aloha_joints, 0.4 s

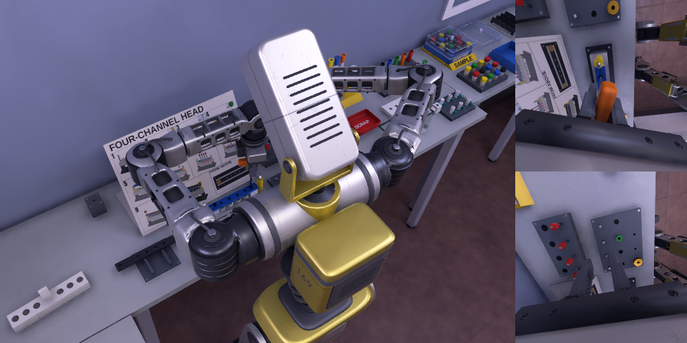R joints 97 64 -107 111 -90 79 -45, 407 -288 172, 0 0 -100, -100 -3 0, 27. L joints 84 6 -87 99 84 -93 164, 350 -55 193, 0 0 -100, -94 33 0, 15. Torso joints 468. Base. Camera -383 428 1216, 54 -37 -76, -53 -84 3
[1.461, 0.104, -1.527, 1.735, 1.473, -1.622, 2.861, 0.14, 1.700, 1.111, -1.866, 1.931, -1.576, 1.383, -0.792, 0.25, 0.468, 0.000, 0.000, 0.000]

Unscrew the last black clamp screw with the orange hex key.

[1.506, 0.106, -1.539, 1.745, 1.512, -1.608, 2.376, 0.00, 1.708, 1.112, -1.862, 1.932, -1.570, 1.392, -0.793, 0.25, 0.464, 0.000, 0.000, 0.000]
